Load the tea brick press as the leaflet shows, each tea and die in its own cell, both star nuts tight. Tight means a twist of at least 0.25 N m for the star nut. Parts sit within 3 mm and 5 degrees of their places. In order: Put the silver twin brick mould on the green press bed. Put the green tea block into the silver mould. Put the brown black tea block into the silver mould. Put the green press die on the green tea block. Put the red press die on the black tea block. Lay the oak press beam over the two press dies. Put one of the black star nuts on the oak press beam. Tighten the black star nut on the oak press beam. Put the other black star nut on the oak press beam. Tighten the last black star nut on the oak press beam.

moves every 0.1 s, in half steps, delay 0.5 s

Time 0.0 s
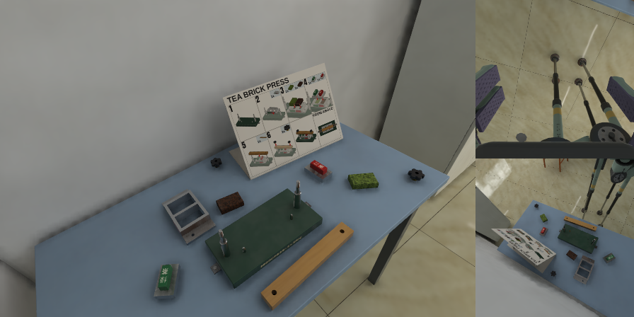C541 R487585243500600500564500577120e512567168

hold
B505501497
B516504490
B532508480
B545511472
B552513469
B553513468
B546511471
B535508477
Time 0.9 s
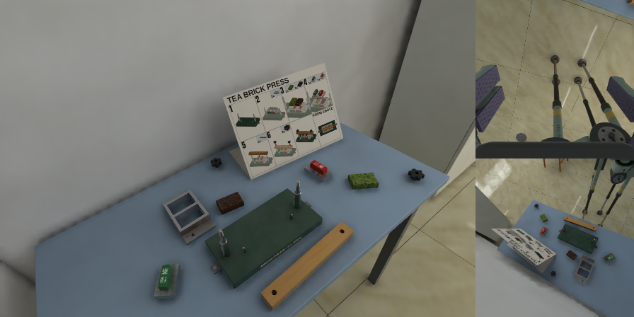C541 R484584247500600500565500576120e509567170

B520505487
hold
hold
hold
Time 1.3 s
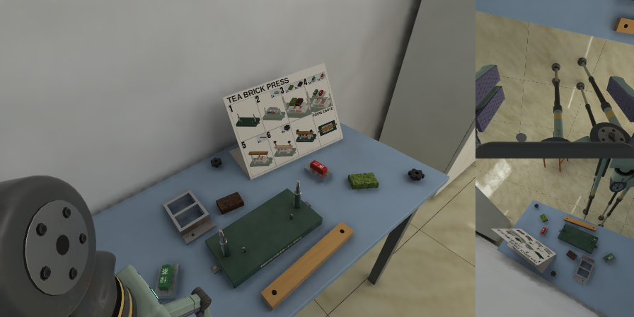C541 R469585269500600500572500569120e488567189

hold
hold
hold
R498508515
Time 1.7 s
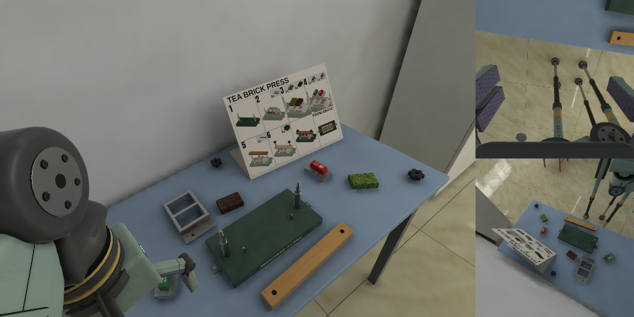C541 R464585277500600500574500567120e478567199

R494520533
R488534556500502500500
R483544574500504500500
R482550585500504500500e463496557
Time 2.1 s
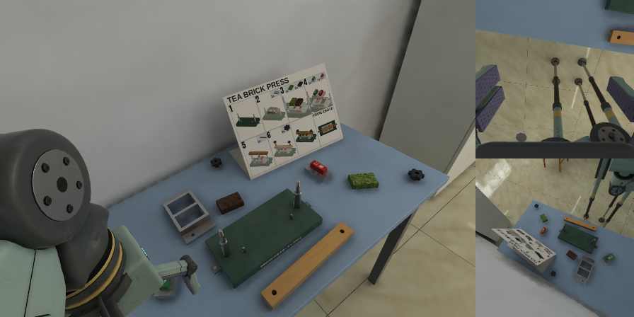C541 R465585276500600500574500567120e479567198

R481552588
R482550585501502502500
R483550587503504501500
R481550588503504501500
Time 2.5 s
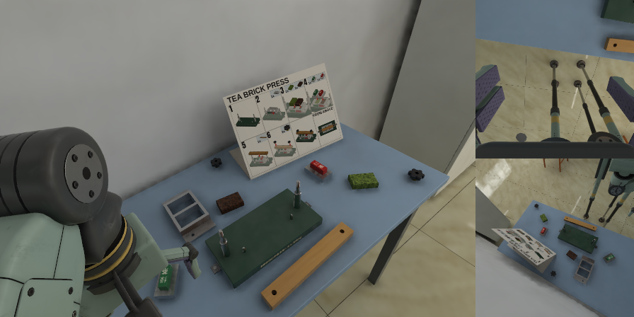C541 R463590285501600500575500566120e475567203

R481552588503504501500
R482552585e474510571
R482550585503502501500
R482552589503504501500
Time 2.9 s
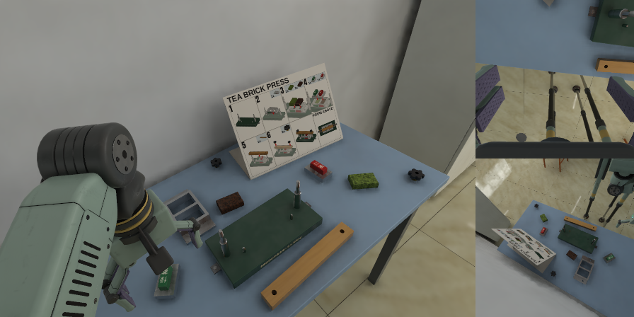C541 R459601304501600499576500565120e467567217

R481552588
R481552588501502502500
R481552588501502502500
R481552588503504501500
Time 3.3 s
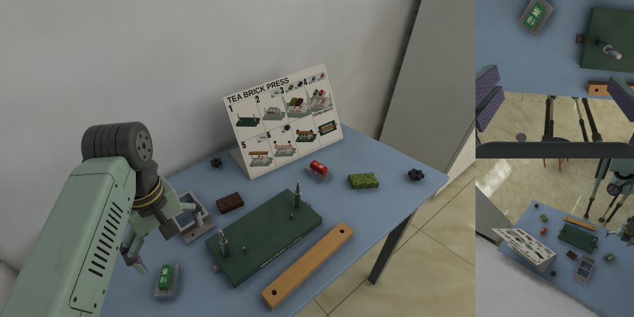C541 R455612323501600499578500563120e460569232

R480550586503504501500
R482550585
R481552588503502501500
R482550583503504501500
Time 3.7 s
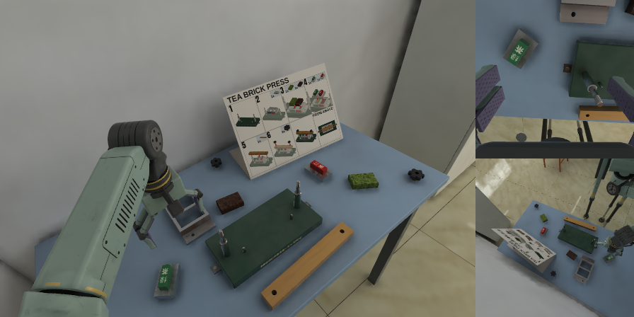C541 R451623341501600499579500561120e455574250

R485542572
R489532552
R493520531
R496508514
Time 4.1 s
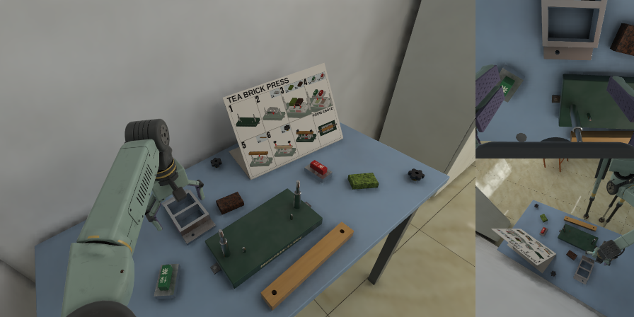C541 R447634360501600499581500559120e455580268

R497502505
hold
R500500500500502500500
hold
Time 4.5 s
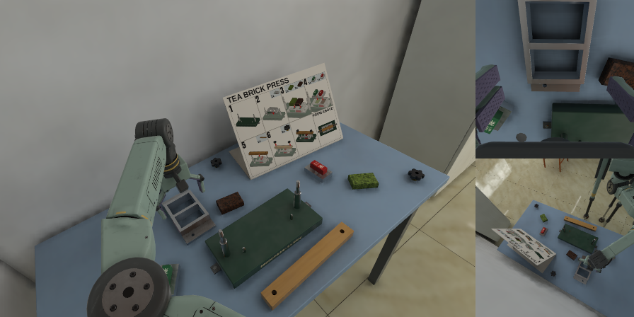C541 R445642373501600499582500558120e457587283

hold
R498508507
R493518513
R489532518
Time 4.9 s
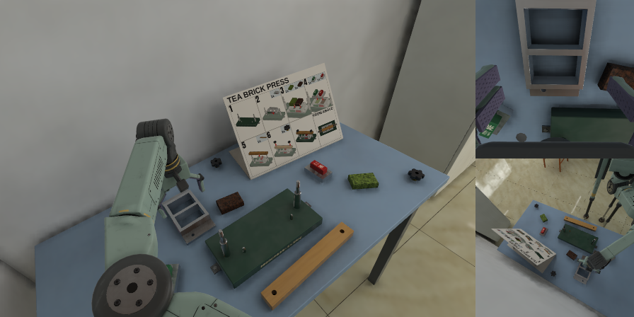C541 R444643374500600500582500558120e458587285

R486542517
R491550511
R496550508
R499544503
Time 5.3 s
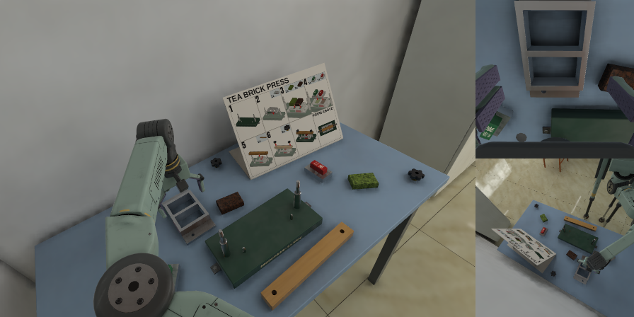C541 R444644375500600500582500557120e458588286

R500536500501500502467
R500524500
R500514500
R500506500
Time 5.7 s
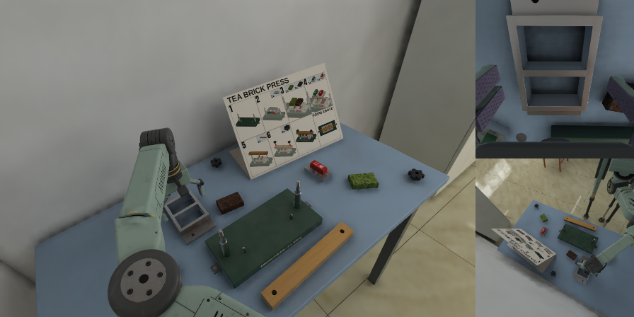C541 R442653378500600500582500557120e459592289

hold
R500500500
hold
hold
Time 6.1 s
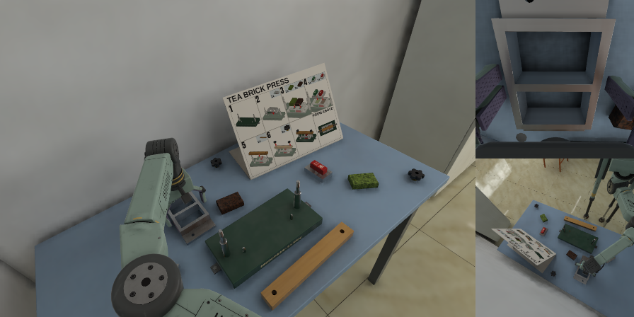C541 R442660379500600500582500557114e458596290

hold
hold
hold
R502500499
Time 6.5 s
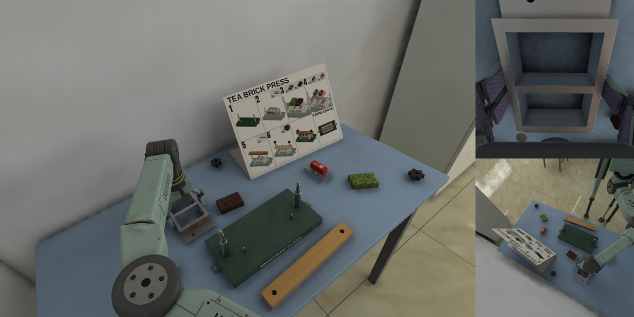C541 R441660379499600500582501557100e458597290

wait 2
R502482499499498498500
R502460499499496498500
R501422502502492499500
R501392502503488501500
R502380499501484502500
R504386499498482501500
R506390500500482500500
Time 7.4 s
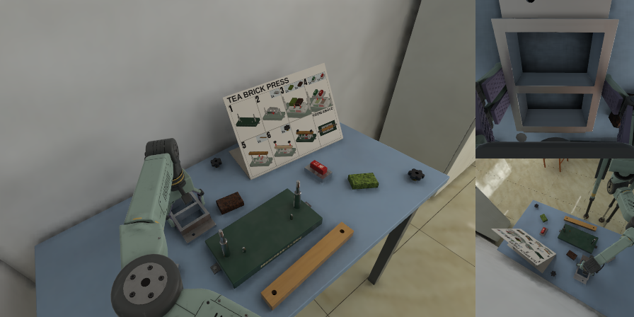C541 R442659379500600499582500558100e458596289

R511388501500482500500
R515390502500480500500
R521390502500478500500
R537402503500474500500
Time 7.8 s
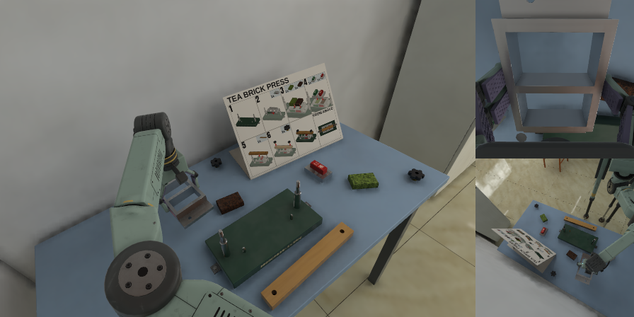C541 R442638379500600500575500566100e460587290

R556418504500468500500
R582448502500458500500
R599480495500454500500e506468479
R603494487500452500500e502470472
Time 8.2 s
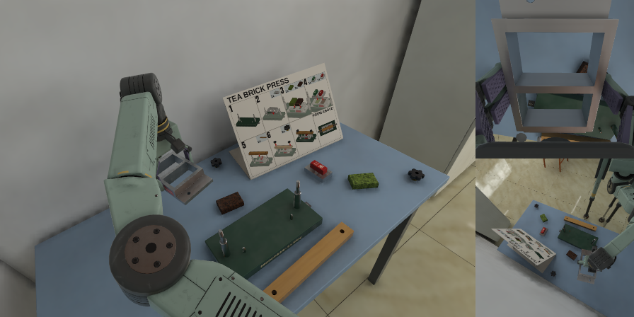C541 R445614379500600500565500576100e465576293

R604496476499450498500e496482472
R600496465499452498500e488494468
R597496453499452498500e484502469
R587496442499452498500e483502465
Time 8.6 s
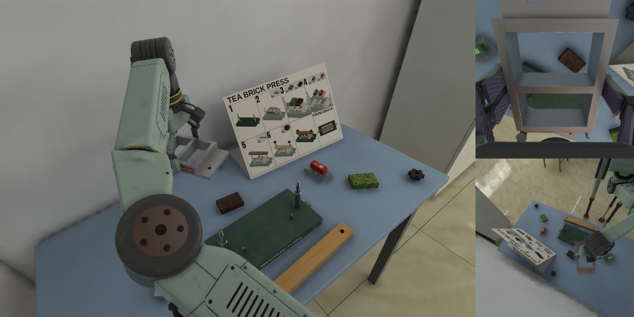C541 R459601380500600500541500591100e470567294

R582502435499452496500e481508464
R569526439499456496500e475520468
R553554448499460498500e477524472
R533580465497468499500e478526477
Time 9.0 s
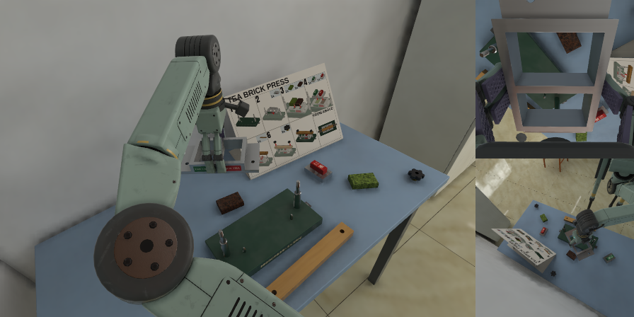C541 R481601374499600500505500600100e469563288

R520596477497476499500e478530484
R511600488499480498500e481534491
R508600491499482498500e482538495
R505594494499486498500e485536498
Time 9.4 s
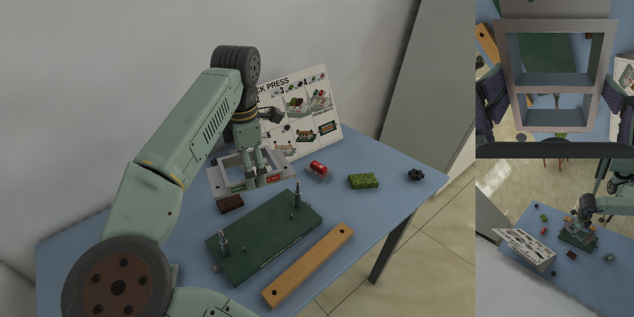C541 R497605361500600500470499595100e465565280

R503584497500488500500e488530502
R501560497502490499500e492524500
R500534500e496514499
R499510498
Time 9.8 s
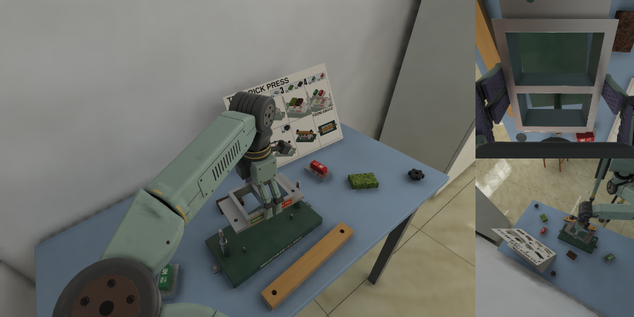C541 R502627356500600500452500588100e460571276

R502500499500500500500
hold
R500494500
hold
